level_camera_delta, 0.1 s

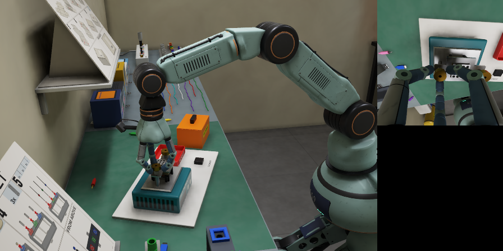R -112 526 876, -1 100 0, 65 0 76, 29, tips 0 -23 146, 19 11 146, -20 11 146. Base. Camera 1469, -2 42 91, 100 4 0

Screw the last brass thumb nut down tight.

R500500500500450500505t500498500i502501500m498501500 B500500500
